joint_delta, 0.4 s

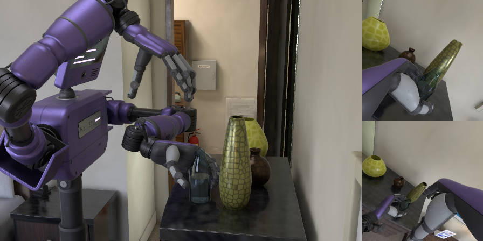R joints 151 54 -95 105 107 -99 52, 550 -373 403, 0 0 -100, 100 0 0, 168, tips 26 -19 216, 37 182 218, 7 183 219, -22 184 213, -49 181 180. L joints 90 -8 -88 104 20 -97 164, 681 -337 83, 52 -74 -43, -82 -58 0, 96, tips 26 -21 218, 37 -143 219, 7 -143 219, -22 -144 213, -48 -147 191. Torso joints 725. Camera 863 -1756 646, -17 96 -23, 99 17 -1

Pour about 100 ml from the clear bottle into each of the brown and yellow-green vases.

L500501500501499500501490t500495500i500505500m500505500r500506500l500505500
